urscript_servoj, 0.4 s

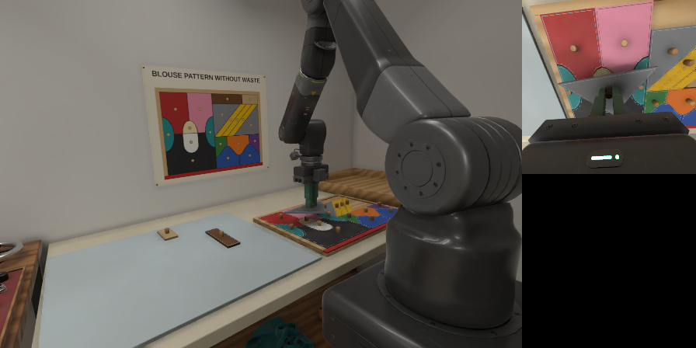R joints 15 47 90 1 43 -18, 518 -189 875, 0 1 -100, 4 -100 -1, 12. Torso joints 487. Base. Camera -90 387 1128, 83 -53 -18, -55 -84 -4
servoj([0.2637, 0.8223, 1.5660, 0.0168, 0.7542, -0.3120])
rq_move(228)
set_torso([0.487])
set_base([0.000, 0.000, 0.0000])

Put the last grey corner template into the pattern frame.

servoj([0.4697, 0.9182, 1.3469, 0.0078, 0.8753, -0.8270])
rq_move(255)
set_base([0.000, 0.000, -0.0001])
